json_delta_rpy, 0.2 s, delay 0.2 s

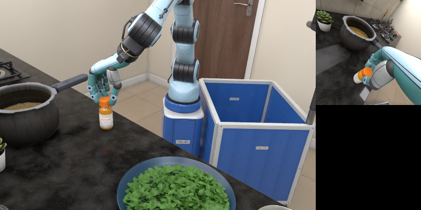R 586 620 104, 1 2 -100, 92 -40 0, 29, tips 17 32 147, 25 79 149, 4 78 149, -15 72 145, -33 76 130. Camera 462 1491 541, -5 -89 -46, -100 3 4

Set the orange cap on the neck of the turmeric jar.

{"arm": {"rotation": {"roll": 0.3, "pitch": -0.1, "yaw": -0.4}, "grip": 0.13}}
